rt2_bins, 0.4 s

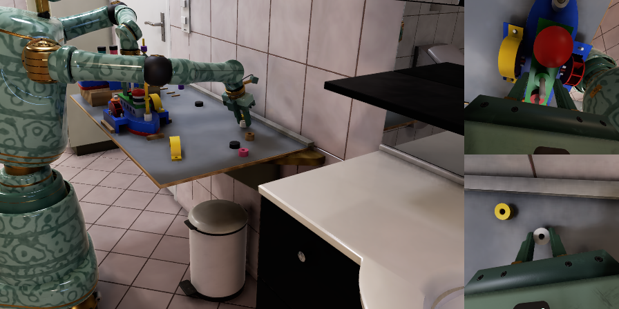R 755 -236 799, 34 16 -93, 43 -90 0, 29. L 403 -30 892, 0 1 -100, -99 -15 0, 50. Base. Camera 100 -1590 1331, 38 83 -40, 91 -40 2

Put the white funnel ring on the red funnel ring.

0 82 161 157 128 127 169 189 139 168 173 128 128 128 139 128 128 128
